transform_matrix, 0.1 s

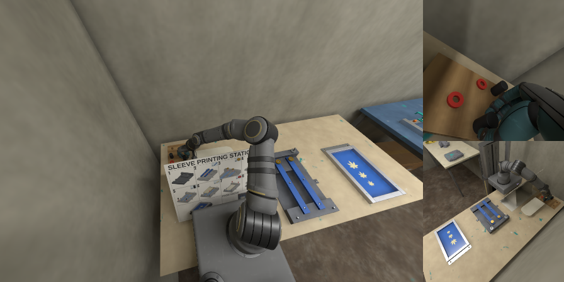R 502 195 32, 0 0 -100, 47 88 0, 16, tips 13 25 104, 18 54 105, 3 52 105. Base. Camera 15 142 737, 62 -14 -77, -22 -98 0
matrix: -0.882 0.471 0.001 0.502 0.471 0.882 0.002 0.195 0.000 0.002 -1.000 0.032; gripper: 0.016; thumb: 0.013 0.025 0.104; index: 0.018 0.054 0.105; middle: 0.003 0.052 0.105
base: 0.000 0.000 0.000

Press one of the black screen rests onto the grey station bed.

matrix: -0.882 0.471 0.001 0.501 0.471 0.882 0.002 0.195 0.000 0.002 -1.000 0.033; gripper: 0.001; thumb: 0.014 0.031 0.102; index: 0.018 0.050 0.104; middle: 0.003 0.049 0.104
